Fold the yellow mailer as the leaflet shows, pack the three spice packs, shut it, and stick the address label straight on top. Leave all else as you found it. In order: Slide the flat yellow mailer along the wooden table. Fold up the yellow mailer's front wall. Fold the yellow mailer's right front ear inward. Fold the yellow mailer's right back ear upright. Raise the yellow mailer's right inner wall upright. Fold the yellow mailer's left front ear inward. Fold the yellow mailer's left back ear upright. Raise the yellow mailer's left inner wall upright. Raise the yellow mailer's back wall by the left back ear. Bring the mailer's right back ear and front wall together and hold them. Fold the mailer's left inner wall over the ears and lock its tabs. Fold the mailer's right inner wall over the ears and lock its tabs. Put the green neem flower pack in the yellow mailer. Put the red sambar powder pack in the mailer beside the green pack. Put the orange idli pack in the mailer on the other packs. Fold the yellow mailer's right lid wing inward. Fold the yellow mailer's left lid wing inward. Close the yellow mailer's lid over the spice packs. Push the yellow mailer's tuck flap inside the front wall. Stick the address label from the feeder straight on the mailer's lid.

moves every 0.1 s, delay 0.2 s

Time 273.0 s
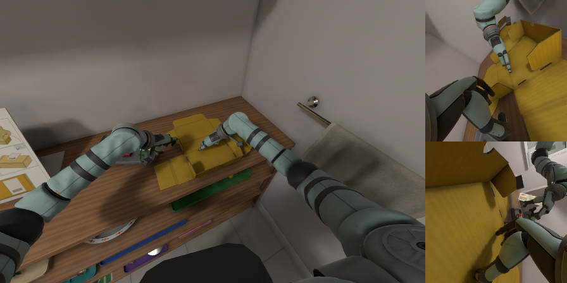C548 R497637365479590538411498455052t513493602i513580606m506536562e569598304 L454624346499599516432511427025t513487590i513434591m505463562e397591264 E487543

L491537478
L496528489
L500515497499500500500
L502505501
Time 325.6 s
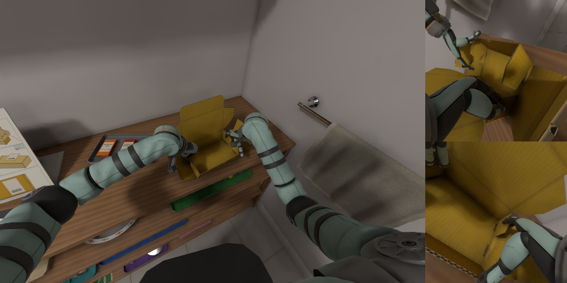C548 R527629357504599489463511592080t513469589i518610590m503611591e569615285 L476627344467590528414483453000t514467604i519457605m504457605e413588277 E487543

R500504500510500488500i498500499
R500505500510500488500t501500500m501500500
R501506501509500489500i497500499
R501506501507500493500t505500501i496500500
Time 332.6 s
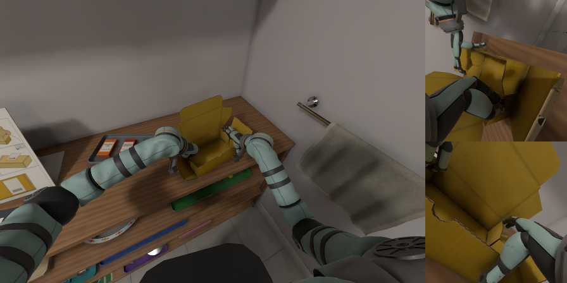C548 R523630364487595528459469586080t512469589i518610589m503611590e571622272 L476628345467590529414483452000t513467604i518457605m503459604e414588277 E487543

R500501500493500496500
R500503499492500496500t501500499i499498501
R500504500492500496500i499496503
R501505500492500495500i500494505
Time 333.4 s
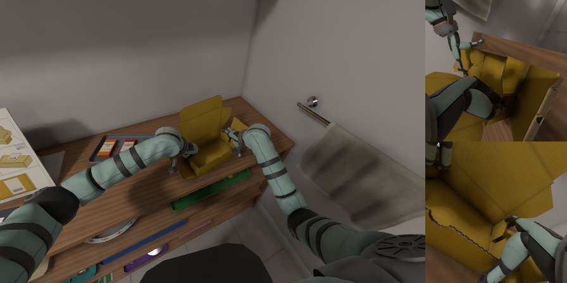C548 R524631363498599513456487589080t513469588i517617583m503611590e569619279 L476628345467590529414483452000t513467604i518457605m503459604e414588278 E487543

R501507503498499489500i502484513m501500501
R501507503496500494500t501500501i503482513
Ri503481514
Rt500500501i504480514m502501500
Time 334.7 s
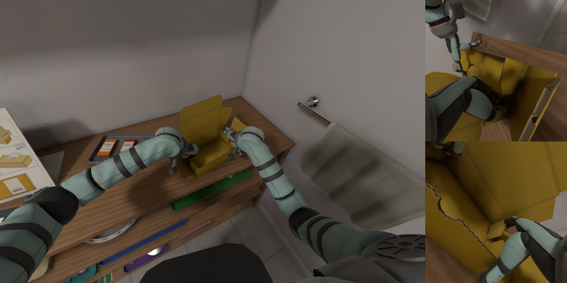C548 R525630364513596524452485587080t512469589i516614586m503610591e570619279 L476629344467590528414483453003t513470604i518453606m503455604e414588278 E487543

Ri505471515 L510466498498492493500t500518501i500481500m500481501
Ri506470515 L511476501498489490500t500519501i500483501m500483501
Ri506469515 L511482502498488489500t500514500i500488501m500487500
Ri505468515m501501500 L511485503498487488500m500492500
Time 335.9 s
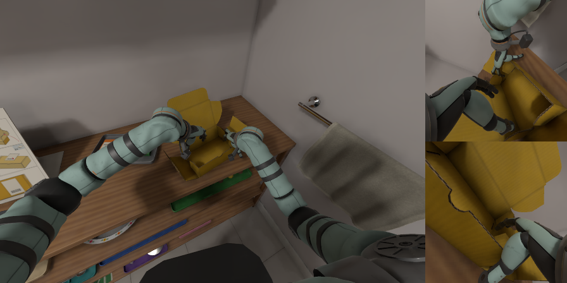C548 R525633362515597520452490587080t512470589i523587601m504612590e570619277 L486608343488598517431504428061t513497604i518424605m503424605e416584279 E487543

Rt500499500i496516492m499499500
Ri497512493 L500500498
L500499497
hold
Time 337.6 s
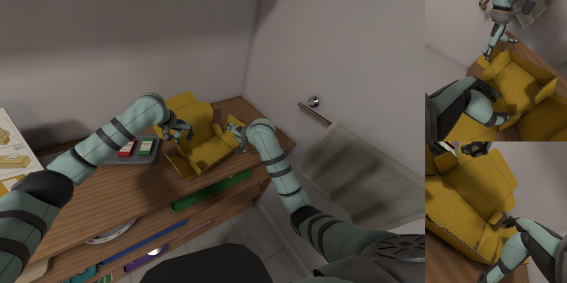C548 R527622361502598520450484585080t513469589i518610590m504611590e572618279 L474610348492599493428490431026t513479604i518442605m503439605e413579281 E487543

R501489500500497508500 L494512502497500500500
R501491500500498506500 L498511500499500500500
hold
R500498499500500501500
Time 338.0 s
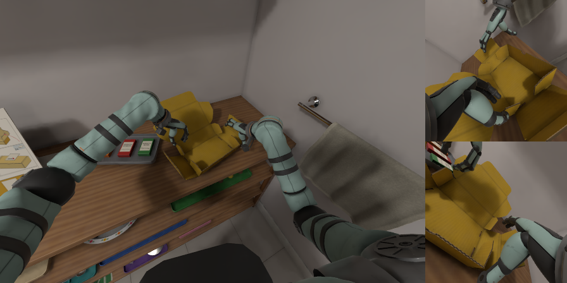C548 R527618362490597520448478583080t513469589i518610590m504611590e574617279 L469614350493599484428484433029t513481604i518440605m503440605e415578282 E487543

hold
hold
hold
hold
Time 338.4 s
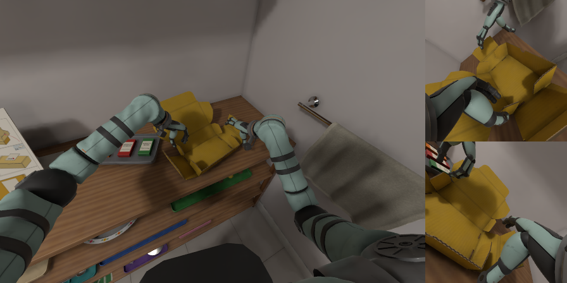C548 R527617362487597520448477582080t513469589i518610590m504611590e574617279 L469615350493598484428484433029t513481604i518440605m503440605e415579282 E487543

Rt500502503i500497503m500499502
Rt501507507i500493507m500494506
Rt501514511i500487510m500491508
Rt501516511i500481512m500483512
Rt502513508i500488507m500488508
Rt501509504i500493504
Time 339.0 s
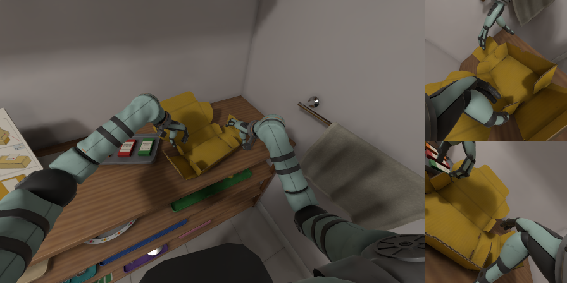C548 R527617362487597520448477582080t514478597i518601598m504604597e574617279 L469615350493598484428484433029t513481604i518440605m503440605e415579282 E487543

Rt498505502i500496502m500494503
hold
Rt498501500 L500500498t500498500i500503500m500502500
L500506498t500496500i500505500m500505500
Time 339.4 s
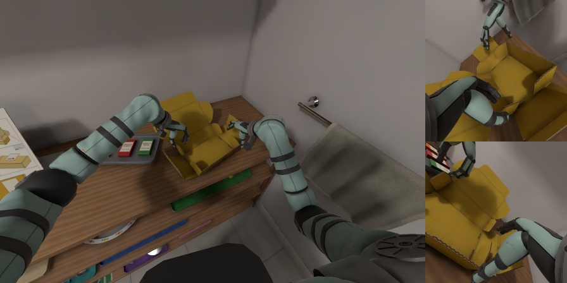C548 R527617362487597520448477582080t514489603i518590604m504592605e574617279 L469615350493598484428484433029t513481604i518440605m503440605e415579282 E487543

L500511499i500505500
L500514499t500496500i500505500m500505500
L500514499t500496500i500505500m500505500
L500514498i500505500m500505500
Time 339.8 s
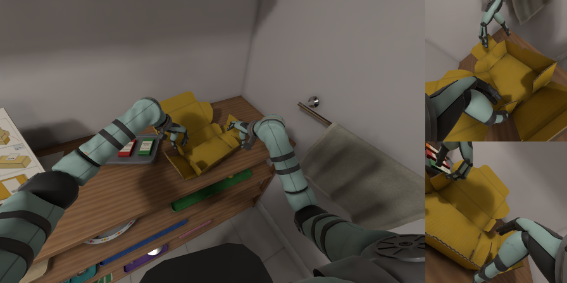C548 R527617362487597520448477582080t512490603i518588605m504590606e574617279 L469619350493598484428484433021t513478604i518444605m503444605e415580281 E487543

L500513498t500497500i500505500m500505500
L500507499t500496500i500505500m500505500
L500501499t500496500i500506500m500505500
Lt500496500i500506500m500505500
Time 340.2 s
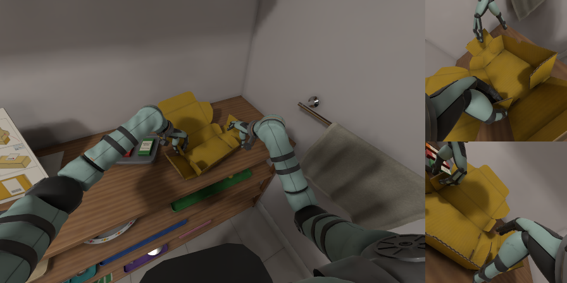C548 R527617362487597520448477582080t512490603i518588605m504590606e574617279 L469625350493598484428484433012t513474604i518450606m503450605e417584280 E487543

Lt500496500i500506500m500505500
Lt500496500m500504500
Lt500494498i499505498m500502499
Lt502480491i498514493m501507495
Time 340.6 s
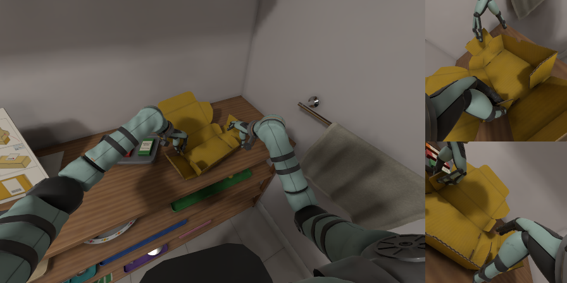C548 R527617362487597520448477582080t512490603i518588605m504590606e574617279 L469625350493598484428484433002t513471605i518456606m503455606e417584280 E487543

Lt505468482i498521488m501511493
Lt505465479i497523486m501512493
Lm501512493
Li497523486
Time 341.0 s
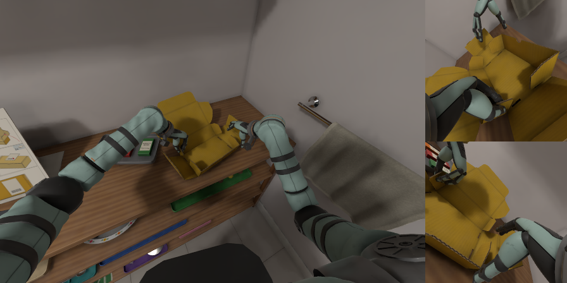C548 R527617362487597520448477582080t512490603i518588605m504590606e574617279 L469625350493598484428484433000t513468604i518459605m503457604e417584280 E487543

hold
Li497524486
hold
hold
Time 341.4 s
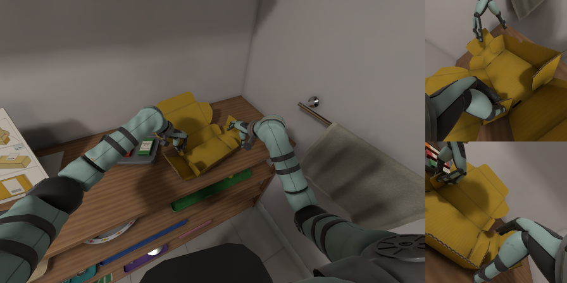C548 R527617362487597520448477582080t512490603i518588605m504590606e574617279 L469625350493599484428484433000t513468604i518459605m504457604e417584280 E487543

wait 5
L503500495504501503500
L505502492507502506500
L506503491508502508500
L506504491508502508500
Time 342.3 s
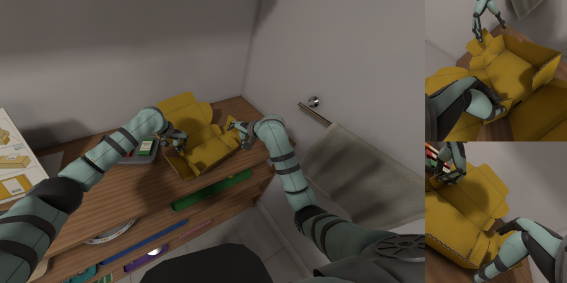C548 R527617362487597520448477582080t512490603i518588605m504590606e574617279 L470626349492599487428485433000t513468604i518459605m504458604e416584279 E487543

L506504492508502508500
L505504492508502507500
L505505492508502507500t506466479i497524485m500510495
L505506492508502508500
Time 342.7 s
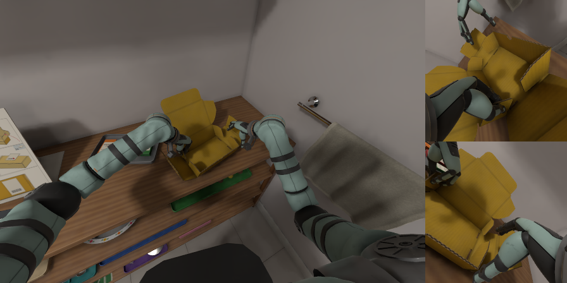C548 R527617362487597520448477582080t512490603i518588605m504590606e574617279 L472627347479598500428484433000t513468604i518459605m504458604e415586278 E487543

L505508493508502508500
L505509493507502507500
L504511493507502507500
L504512494507501507500
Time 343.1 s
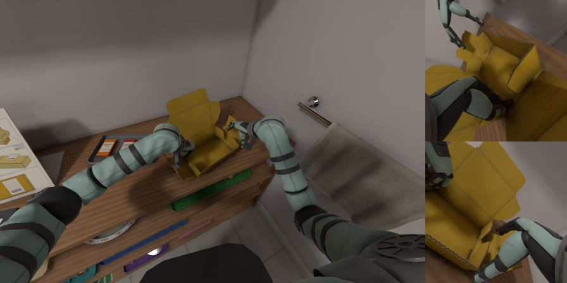C548 R527617362487597520448477582080t512490603i518588605m504590606e574617279 L474630345468594513427485433000t514468604i518459605m506459604e415589277 E487543

L502508496504501505500
hold
hold
hold
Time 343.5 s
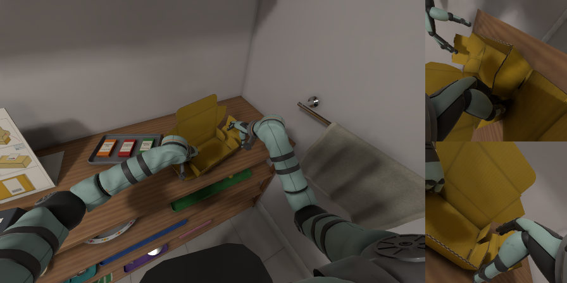C548 R527617362487597520448476582080t512490603i518588605m504590606e574617280 L475633344460589523428485433000t514469604i518459605m506459604e416592276 E487543

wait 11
Lt505464478i497523486m498510494
hold
hold
Lt506464478m500507497
hold
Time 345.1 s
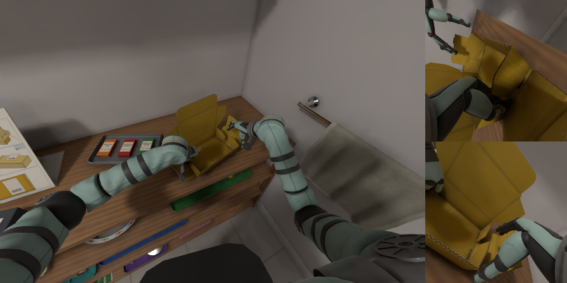C548 R527617362487597520448476582080t512490603i518588605m504590606e574617279 L475633343460589523427484433000t513468604i518459605m504459604e416592276 E487543

hold
hold
Lt506464477m499508495
hold
hold
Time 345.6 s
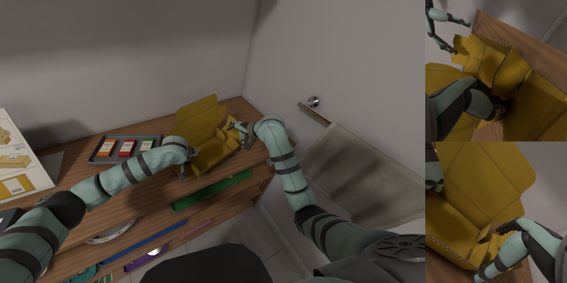C548 R527617362487597520448476582080t512490603i518588605m504590606e574617280 L475633343460589523427484433000t514468604i518459605m505459604e417592276 E487543

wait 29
Lt507464477m499508496
hold
hold
hold
hold
hold
hold
hold
hold
hold
hold
hold
Lm499507497
hold
hold
Lm500503499
hold
hold
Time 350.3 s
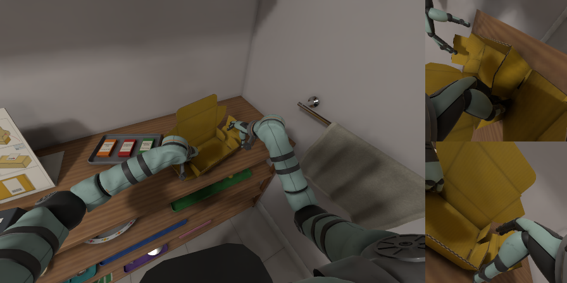C548 R527617362487597520448476582080t512490603i518588605m504590606e574617280 L475633343460589523427484433000t513468604i518459605m503459604e417592276 E487543

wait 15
R499513495503499501500 L499505499
R497525491505499503500 L499507499
R496517496504499503500
R494506505502500501500 Lt505466479i497524485m501510493
R493501508
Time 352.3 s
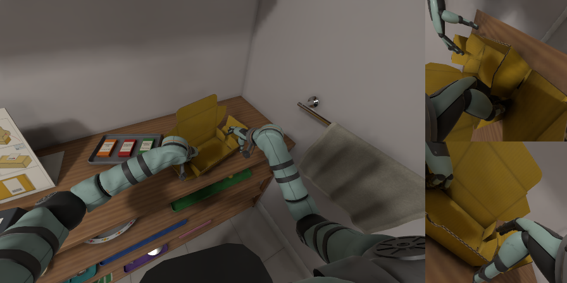C548 R526624360484596524448471581080t512490603i518588605m504590606e575620274 L475633344460588523427485433000t513468604i518459605m503459605e416592276 E487543

R493498508499500499500
R494497507498500499500
R494497506498500499500
R494498506498500499500
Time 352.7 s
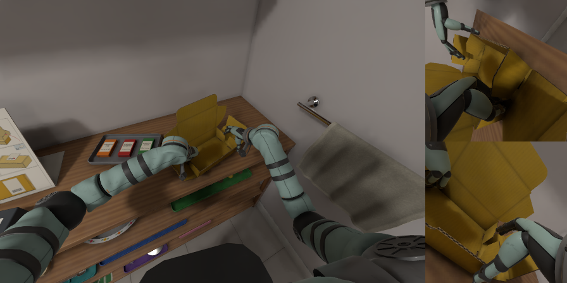C548 R523625364485596524448472581080t512489603i518588605m504590606e573620276 L475633344460589523427485433000t513469604i518460605m505459603e417592276 E487543

R494498506
R496498504
hold
Rt501501500
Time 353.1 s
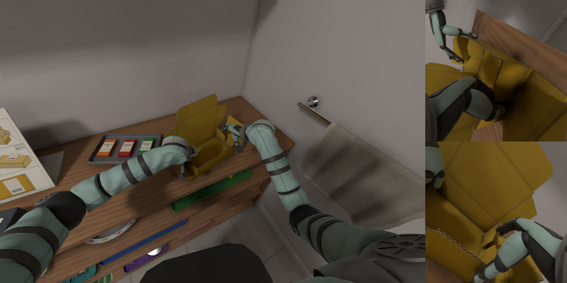C548 R521624366486597522448474581080t512489603i518588605m504590606e570618280 L475633344460588523427485433000t513469604i517460605m505459603e417592276 E487543

hold
Rt501502501
Rt501501500
Rt501502500
hold
Rt500503500
hold
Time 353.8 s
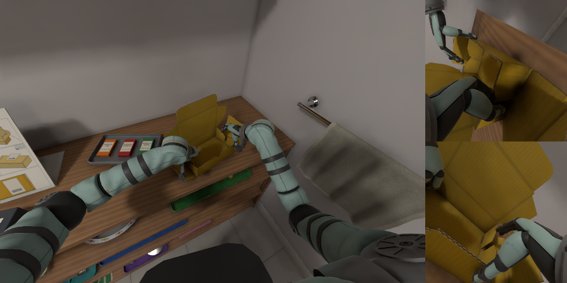C548 R521624366486597522448474581080t513490603i518588605m504590606e570618280 L475633344460588523427485433000t513469604i517460605m505459603e416592276 E487543

Rt500504501
Rt501504501
hold
hold
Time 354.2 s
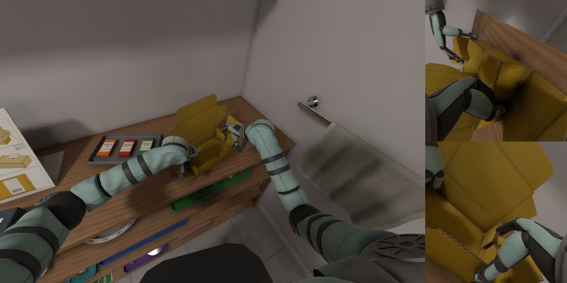C548 R521624366486597522448474581080t513491603i518588605m504590606e570618280 L475633344460588523427485433000t513469604i518460605m505459603e416592276 E487543

Rt501502500
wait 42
Rt500501500
hold
hold
hold
hold
hold
hold
hold
hold
hold
hold
Rt501501501
hold
hold
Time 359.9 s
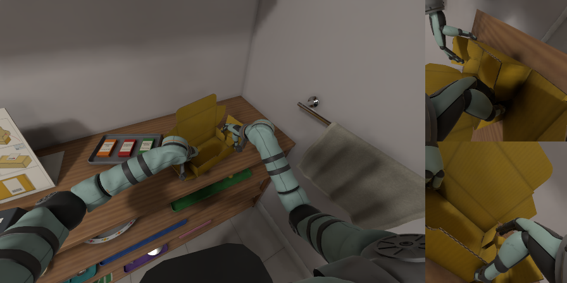C548 R521624366486597522448474581080t513493603i518588605m504590606e570618280 L475633344460588523427485433000t513469604i517460605m505459603e416592276 E487543

Rt501502500
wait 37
Rt500501500
hold
hold
hold
hold
hold
hold
Rt501501500
hold
hold
hold
hold
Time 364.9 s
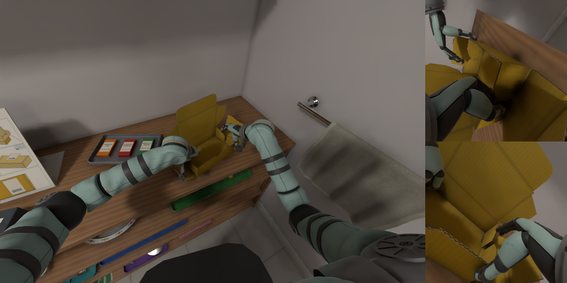C548 R521624366486597522448474581080t513493602i518588605m504590606e570618280 L475633344460589523427485433000t513469604i517460605m505459603e416592276 E487543

hold
R499500501496500498500
R499501501493500496500
R500502500492500495500
R499502500492500495500
R499501500493500495500
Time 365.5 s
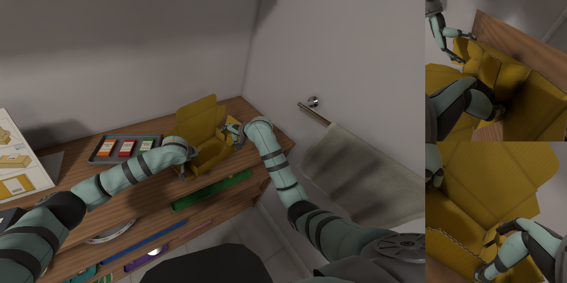C548 R521625366490598515447482583080t513493603i518588605m504590606e570617282 L475633344460589523427485433000t513469604i517460605m505459603e416592276 E487543

R499501500493500495500
R500502500492500495500
R499501500492500495500
R499502500492500495500
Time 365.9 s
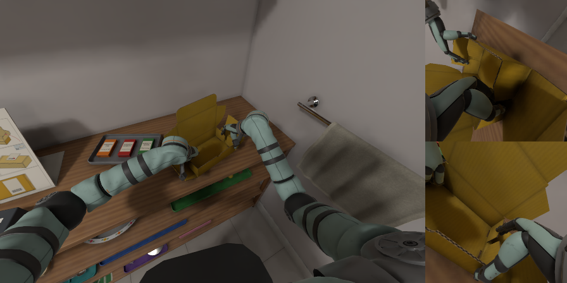C548 R521626366497600504446495584080t514493603i518588605m504590606e568614287 L475633344460588523427485433000t513469604i517460605m505459603e417592276 E487543

R499502500493500495500t500501500
R499500500496500497500
hold
Rm500499499
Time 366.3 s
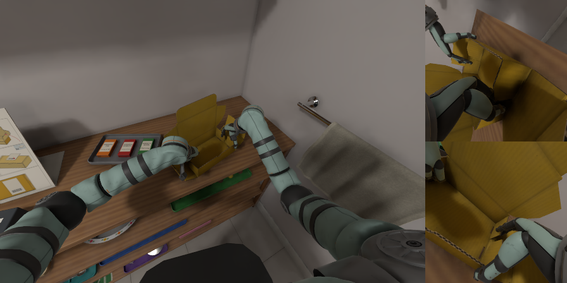C548 R521627366504600493446508584080t514493602i518588605m503590606e565611292 L475633344460589523427485433000t513469604i517460605m505459603e417592276 E487543

R500499500
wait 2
Rt499500500
hold
R499499500502498496500
R499499499505496490500
R499499499507496488500m500501501
R498499499507496488500
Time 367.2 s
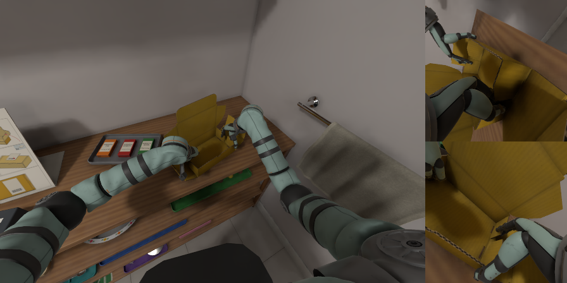C548 R521628366507600494445509583080t513493602i518588605m503589605e565610292 L475633344460589523427485433000t513469604i517460605m505459603e416592276 E487543

R498499499507495487500
R498499499507495487500
R498500499504497492500m503500500
hold
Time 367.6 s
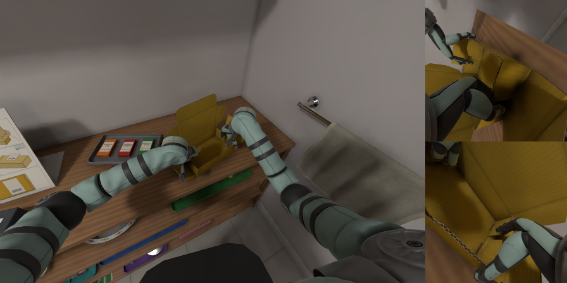C548 R522627366526596506442511580080t513493602i518588605m501590606e565610292 L475633344460588523427485433000t513469604i517460605m505459603e416592276 E487543

R499499499500499499500i499502499 L499504499
L499503499
L499501499
Ri499503499m505500499 L499499498
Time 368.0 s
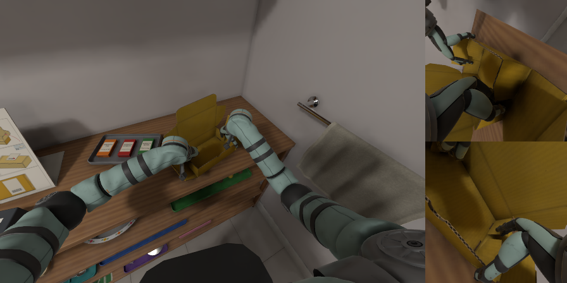C548 R522627366533594510441512580080t513493602i519588605m501590606e565610292 L475633344460589523427484433000t513469604i517460605m505459603e416592276 E487543

Ri498503499
hold
Ri497502499m505500500
Rt501501500
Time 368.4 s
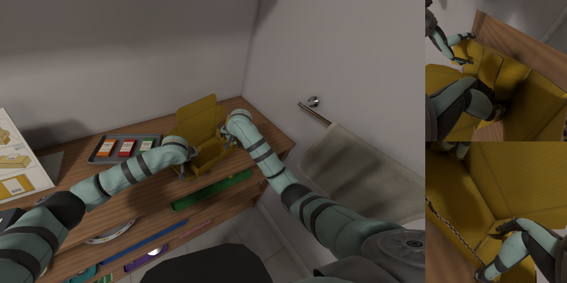C548 R522627366533594510441512580080t513493602i519589604m502590605e565610292 L475632343460589523427484433000t513469604i518459605m505459603e416592275 E487543

Ri496501499m506499500
hold
Ri495501499
Rm506499500
Rm506499501
Ri494501499
hold
Ri493501499
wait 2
Ri493501499m507498501
Ri492501499
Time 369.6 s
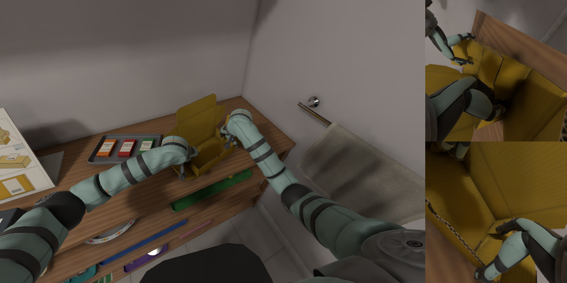C548 R522627366532594510440512579080t513494602i519589604m503591606e565610292 L475633343460589523427484433000t513469604i518459605m505459603e416592275 E487543

Rm507498500
hold
Ri491500499
hold
Rm508497500
hold
hold
Ri490500498
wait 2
Ri490500498m509498500
hold
Ri489500498
Ri489500498
Ri489500498
Ri488501498
Ri488501497 Lt503465479
Ri488501497m510499500
Ri488501497m510499501
Ri488502497
Ri487502497
Ri487502496
Ri487503496m511497500
Ri487503496
Ri487503496
Ri486503496m511496500
Ri486503496
Ri486504495
hold
Ri486504495
Ri485504495
R499499496500501499500i485504495m512496499 L498499499500502500500
R498500490500504499500i485505495 L495499498500504500500
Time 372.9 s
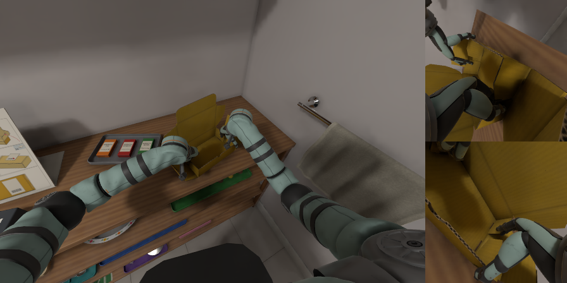C548 R522627366532594510440512579080t513494602i519590604m503590605e565610292 L475633343460589523427484433000t513469604i518459605m505459603e416592275 E487543

R498500486501506499500i485504495m512495500 L493500497499506500500
R498499485501507499500t500498501i485503495 L493499496499507500500
R497499486500507499500m512494501 L493499496500507500500
R497499486500506498500t500500501 L493500497500506500500
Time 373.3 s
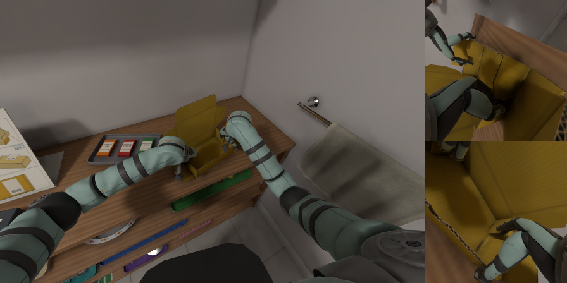C548 R521627362532594508445512583080t513494602i518591603m503591604e564612289 L474633342461589525424484437000t513469604i518459605m505459603e414591274 E487543

R498500485500506498500 L493500497499506500500
R498500485500506499500t500504501i484503495e495504493 L494499497499507500500
R497499486500506499500m513493501e498503495 L494499497500507500500
R497500486500507499500t500504501i484502496e498503495 L494500497500507500500
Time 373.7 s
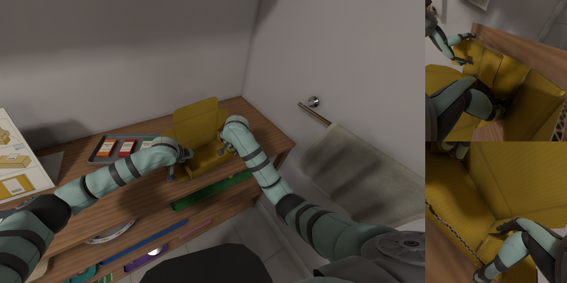C548 R521627356533594504454512588080t513492603i518591603m503591605e561615285 L471633341464589529418484445000t513469604i518459605m505459603e410590273 E487543

R498500489500505499500t500502500i484502496e498502496 L496499498
Rt501501500i484502496 L498499499499502500500
Rm513492501
hold
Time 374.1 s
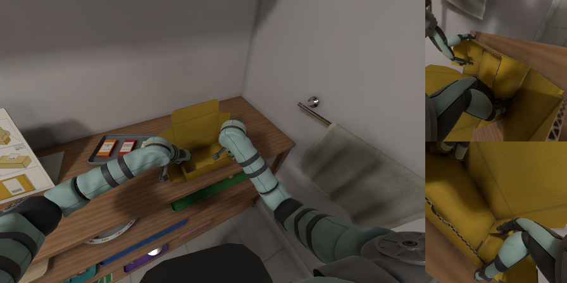C548 R519628351533595501462512592080t513494604i518591603m503591605e560617283 L469633341467588532413484453000t513469604i518459605m505459603e406590271 E487543

Rt501500500
hold
hold
hold
Ri484502496m514492501
Ri484502496
Ri483502496
hold
Ri483502495
Rm514492500
Ri483502495
Ri483502495
Ri483502495
Ri483502495
Ri483502495m515493500
Ri483502495
Ri482502495
Ri482502495
Ri482502495
Ri482502495
Ri482502495
Ri482502495
Ri482502495
Ri482502495
Ri482502495m516493501
Ri482502495
Ri481502495m516492500
Ri481502495
Ri481502495
Ri481502495
Ri481502495
Ri481502495
Ri481502495
Ri481502495
Ri481502495
Ri480502495
Rm517492500
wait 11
Ri480502494
hold
hold
hold
Lt502466480m499511494
hold
hold
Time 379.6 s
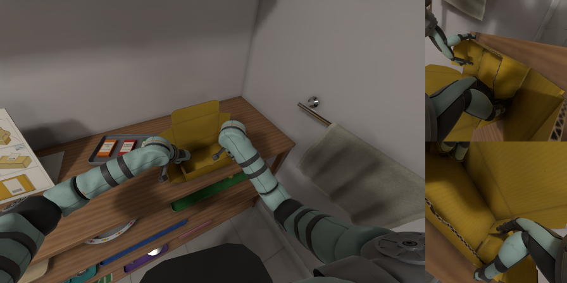C548 R519628351532595501462512592080t513493603i518591604m503590605e560617283 L469633341467589532413484454000t513469604i518459605m505459603e406589271 E487543

hold
hold
hold
hold
Ri480502494
hold
Ri480502494
Ri480502494m517493499
Ri480502494
Ri480502494
hold
Rm517493500
Lm500511493
hold
hold
hold
Ri480501494
hold
Rm517492501
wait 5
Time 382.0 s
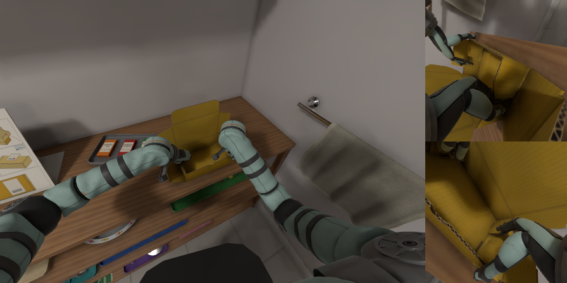C548 R519628351532595501462512592080t513493603i518591604m503590606e560617283 L469633341467589532413484454000t513469604i518459605m504459604e406589271 E487543

R500500499501500497500m517491500
R500500499501499494500
R500500499500497492500t500501500
hold
R500501499500499496500
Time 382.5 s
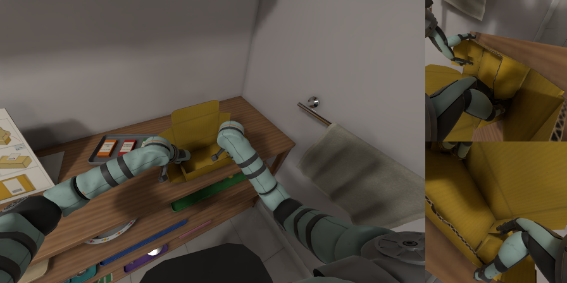C548 R519628351536593502462513592080t513493603i519591603m503590605e559617283 L469633341467589532413484454000t513469604i518459605m504459604e406589271 E487543

Rm517491499
Ri479501495
hold
Ri479500495
Ri479500495m517493500
Ri479500495 Lt501473487i498518490m500509494
Ri479500495 Lt500490497i499506497m500503498
Ri479500495m518493500 Lt500501500i500499500m500499500
Ri479500495 Lt500501500i500499500
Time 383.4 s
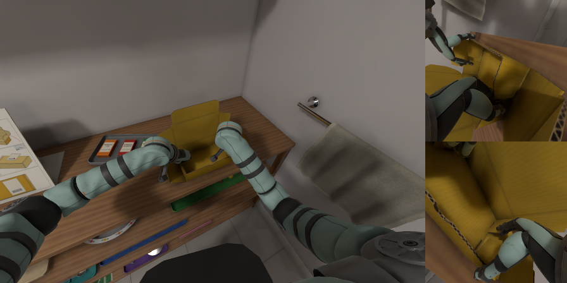C548 R519627351539592503462513591080t513494603i519591603m503589605e559616284 L469633341467589532413484454000t513469604i517459605m504460604e406589271 E487543

Ri479500495 Lt500501499i500498500m500498500
Ri479500495 Lt500501500i500498500m500498500
Ri479500495 Lt500505500i500492500m501492501
Ri479500495 L500499499t500511500i500486500m500486501
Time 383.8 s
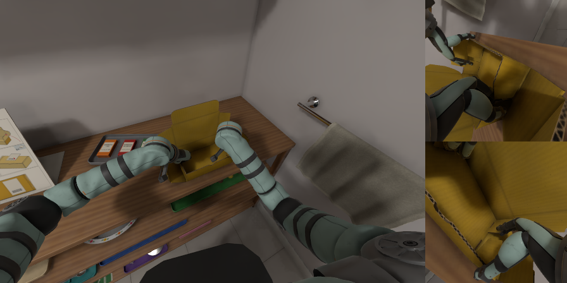C548 R519627351539592503462513591080t513494603i519591603m503590605e559616284 L469633341467589532413484454002t513472604i517457605m504457604e406589272 E487543

Rt499500499i479500495 Lt500515500i500482500m500483501
Ri479500495 Lt500516500i500481500m499482500
Ri479500495m518493499 Lt500517500i500481500m499481500
Ri479500495 Lt500513500i500485500m499484500
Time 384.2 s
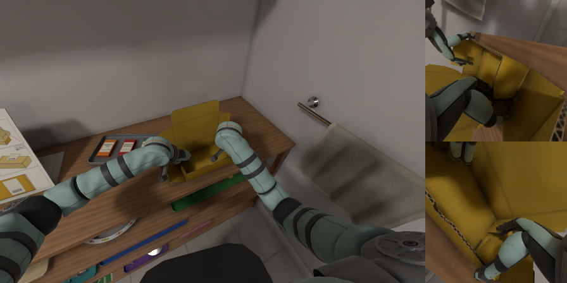C548 R519627351539592503462513591080t513494603i519591603m503590605e559616284 L469633341467589532413484454029t513483604i517441605m504442605e406589271 E487543

Ri479500495 Lt500508500
Ri480500495 Lt500504500
Lt500503500
Rt500500501
